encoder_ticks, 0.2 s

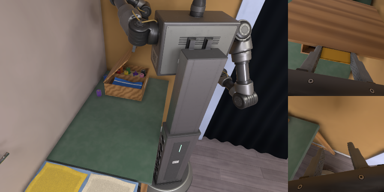R joints -33 14 -3 134 -13 -54 16, 340 -249 188, 69 13 -72, 20 -98 2, 50. L joints 112 21 -123 121 -71 2 -106, 462 226 371, 8 21 -98, 93 -36 0, 60. Torso joints 940. Base. Camera -756 387 969, 74 -16 -65, -16 -99 6
1677,2208,2015,3568,1898,1430,2232,50,3322,2284,650,3419,1240,2075,838,60,940,0,0,2048

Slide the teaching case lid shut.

1679,2208,2014,3567,1898,1429,2232,50,3276,2246,656,3411,1254,2044,878,56,940,0,0,2048
